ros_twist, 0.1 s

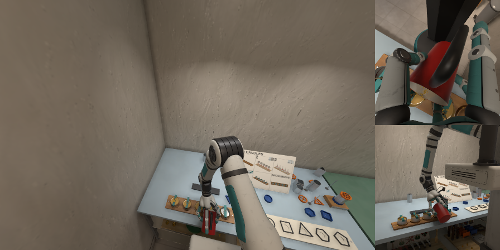R 332 126 927, -56 -22 -80, 25 88 -41, 76, tips 0 -46 146, 99 -33 140, 25 38 146, -27 39 146, -89 -29 145. Base. Camera 29 206 1854, 79 15 -59, 19 -98 0

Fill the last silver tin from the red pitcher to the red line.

twist: {linear: {x: 0.003, y: -0.020, z: 0.040}, angular: {x: 0.00, y: 0.00, z: 0.00}}
gripper: {position: 0.062}
thumb: {thumb_x: 0.000, thumb_y: 0.000, thumb_z: 0.000}
index: {index_x: 0.000, index_y: 0.000, index_z: 0.000}
middle: {middle_x: 0.000, middle_y: 0.000, middle_z: 0.000}
ring: {ring_x: 0.000, ring_y: 0.000, ring_z: 0.000}
little: {little_x: 0.000, little_y: 0.000, little_z: 0.000}
cmd_vel: {linear: {x: 0.000, y: 0.000}, angular: {z: 0.00}}
